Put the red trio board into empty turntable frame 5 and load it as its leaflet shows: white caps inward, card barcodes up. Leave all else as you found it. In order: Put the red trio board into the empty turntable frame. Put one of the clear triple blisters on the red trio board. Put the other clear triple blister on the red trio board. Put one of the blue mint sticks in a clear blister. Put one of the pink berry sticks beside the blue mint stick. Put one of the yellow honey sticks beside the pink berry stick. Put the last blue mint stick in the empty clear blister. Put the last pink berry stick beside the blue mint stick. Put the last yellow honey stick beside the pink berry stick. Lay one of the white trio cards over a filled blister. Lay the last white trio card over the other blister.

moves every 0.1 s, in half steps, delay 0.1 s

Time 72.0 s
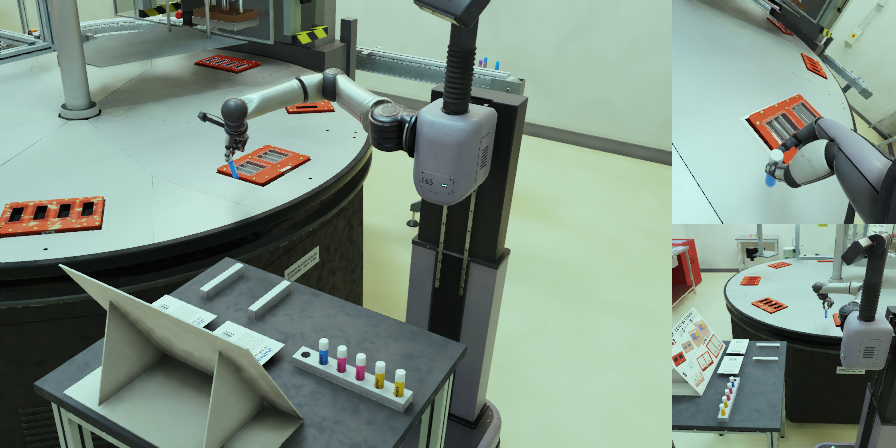C528 R426694715474596505534505594006t513526604i513552606m505538552r491536547e499641718

R522502614502534484500
R519502592502528487500
R514502568502520491500
R511500548502514494500
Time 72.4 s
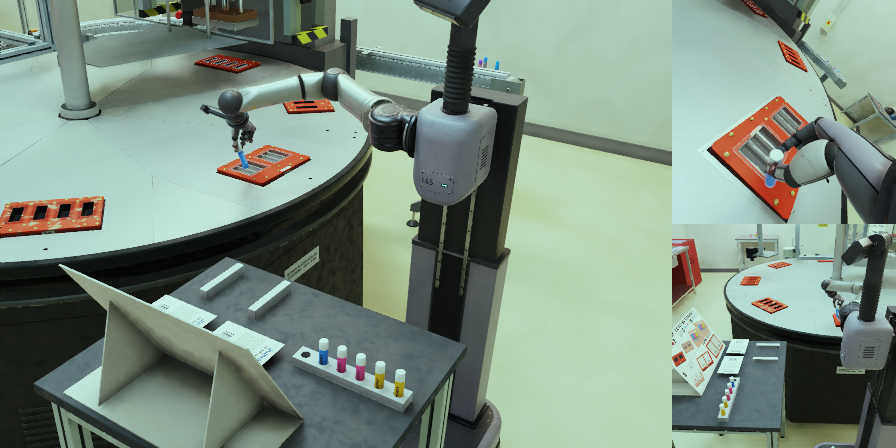C528 R429695732483598509549501587006t513526604i513552606m505538552r491536547e500641719

R507500528
R503498512501504498500
R503498502
hold
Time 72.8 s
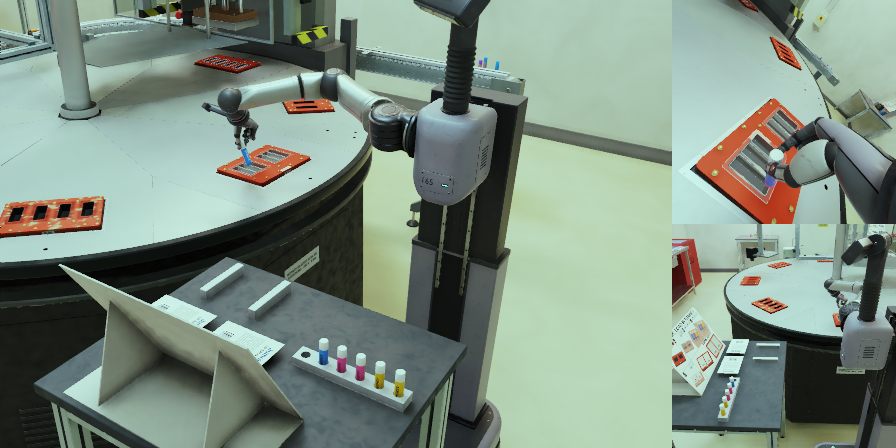C528 R430695736485598509552500585006t513526604i513552606m505538552r491536547e500641719

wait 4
R498498496
R499498494
hold
hold
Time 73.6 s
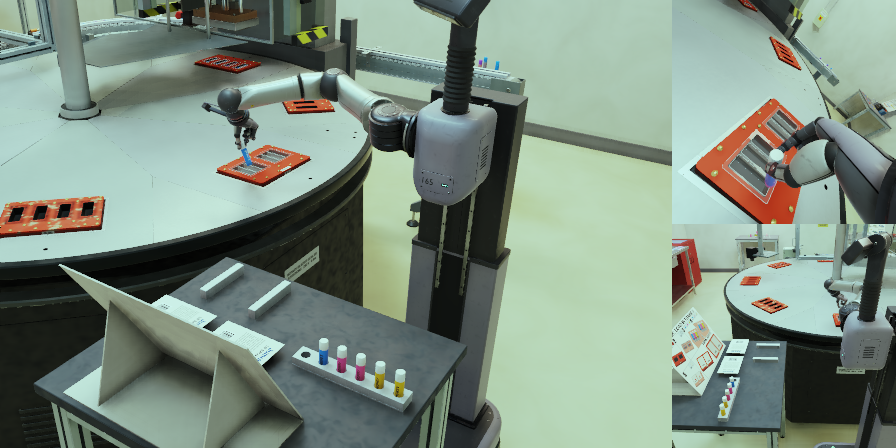C528 R430695736485598510552500585006t513526604i513552606m505538552r491536547e500641719

hold
hold
R498516496497500498500
R497534498495500494500
R494552498
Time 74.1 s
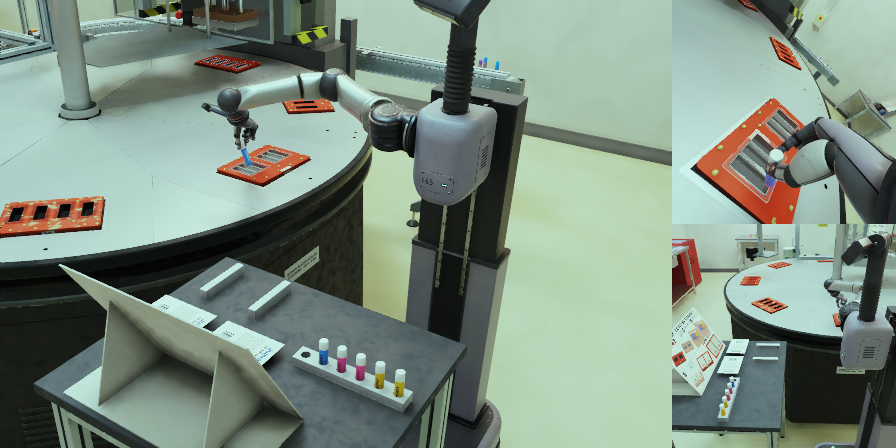C528 R430696736485598509552500585006t513526604i513552606m505538552r491536547e499642718

R493558500496500495500e478512486
R486550505
R480540510
R475530514
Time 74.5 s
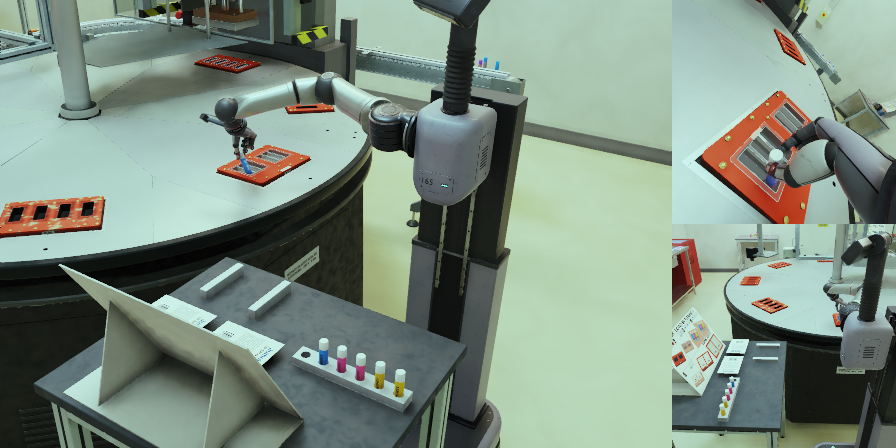C528 R429705736488599507552501585006t513526604i513552606m505538552r491536547e495644716

R475528514
R481528508
R492526504
R502520497
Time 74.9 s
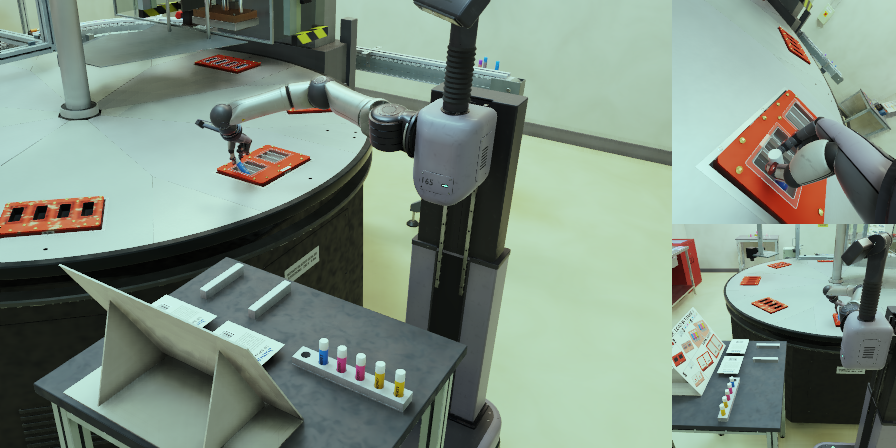C528 R425709738488599506552501585006t513526604i513552606m505538552r491536547e491646713

R510516493
hold
R508504493
hold
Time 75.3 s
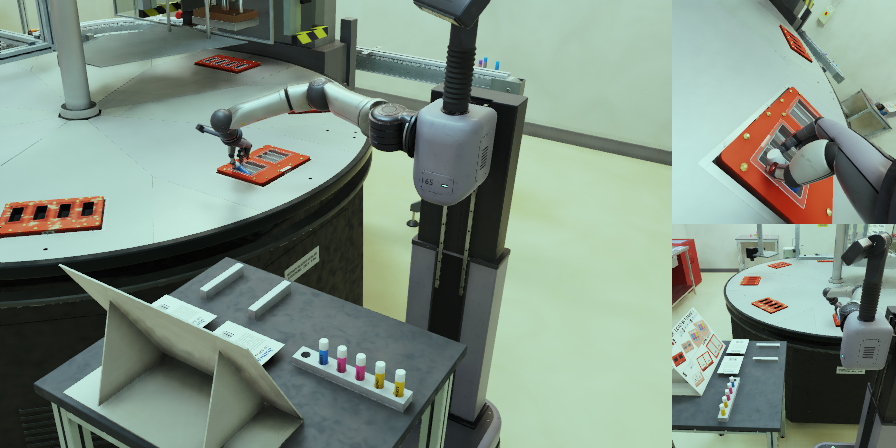C528 R426712738488599507552501585006t513526604i513552606m505538552r491536547e492647714

hold
R502498497
hold
hold
Rt500504499i501496499
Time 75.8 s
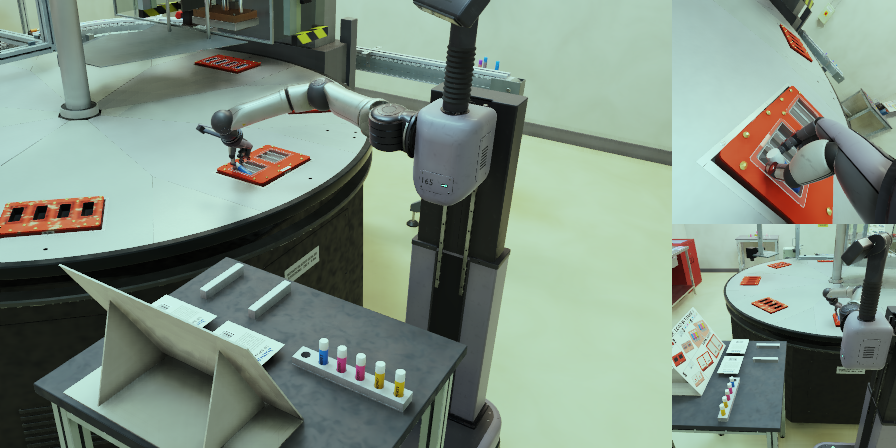C528 R426712738488599507552501585006t513526604i513552606m505538552r491536547e492647714

Rt499500500i500500501
Rt500498500i500502500
Rt500497500i500502499
R501498498t500496500i500503499
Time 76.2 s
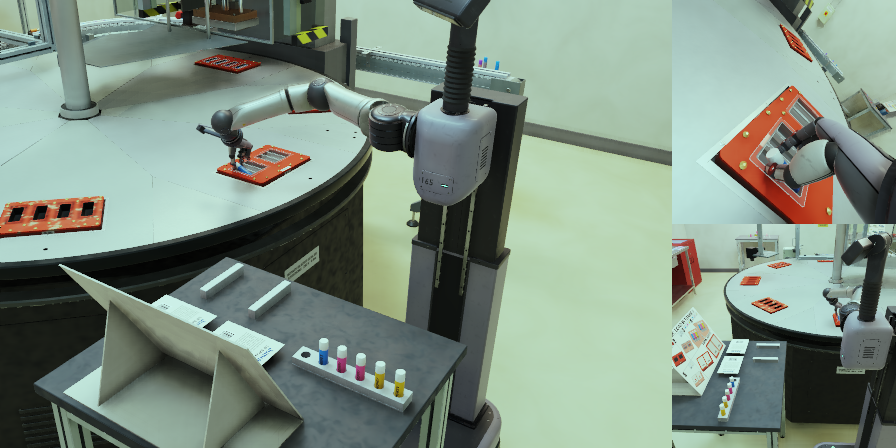C528 R426712738488599507552501585009t513524605i513554606m505538552r491536547e492647714

Rt500493500i500508500m500500502r500499502
Rt500495500i500506500m500499506r500499504
Rm500498506r500500505
Rm500499506r500499505
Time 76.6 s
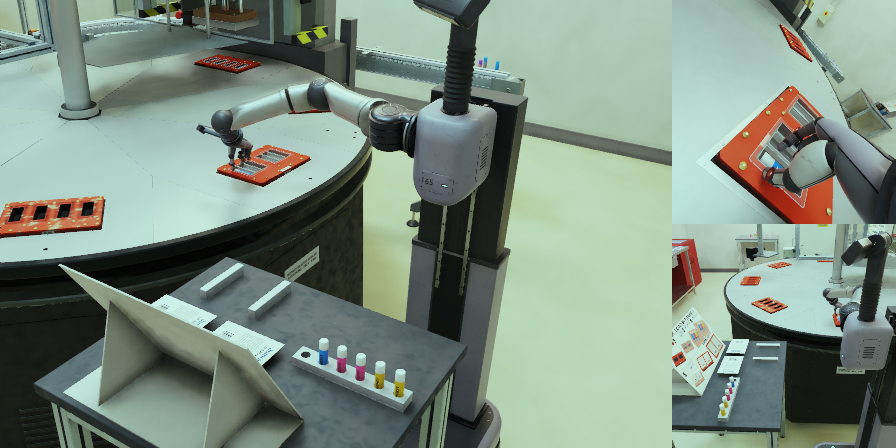C528 R426712738488599507552501585018t513518605i513560605m505537557r491535550e492647714

Rm500500504r500499504
Rm500500503r500499503
Rm500500502
R500496497r500500501
R500488497r500500501
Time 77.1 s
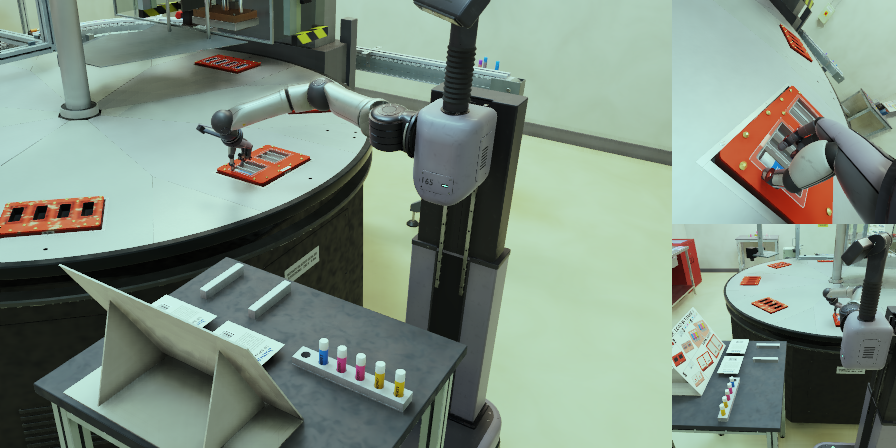C528 R426712738488599507552501585018t513518604i513561605m505536562r492534555e492647714

R500470487500498503500
R498444469499494504500
R496438432500484510500
R490448386500470517500
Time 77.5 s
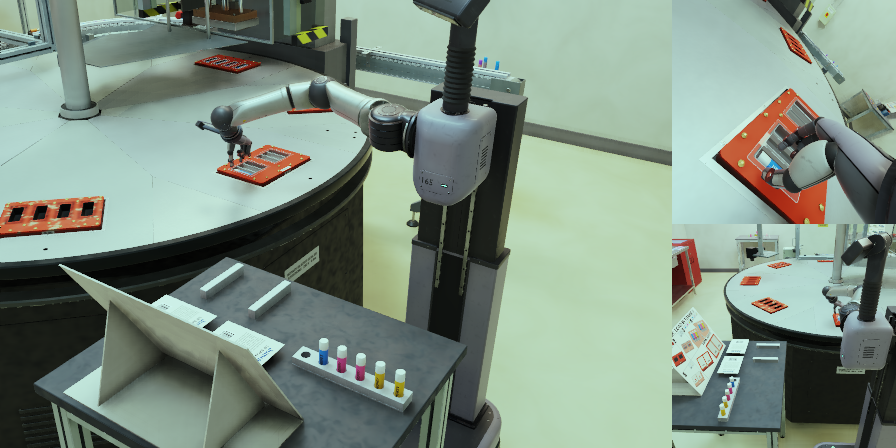C528 R425706734486599506550502587018t513518604i513561605m505536562r492534555e494645715

R485466349500460523500
R482480327500456527500
R481484318499454529500
R480486316499452529500e478500483
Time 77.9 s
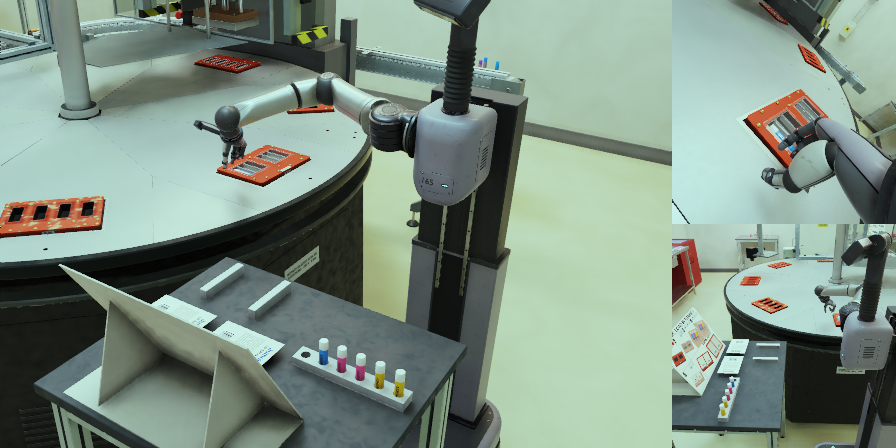C528 R422702709472596502528507596018t513518604i513561605m505536562r492534555e495644716

R482486317499452529500
R482488317499452529500
R483488318497452528500
R485488316497450528500
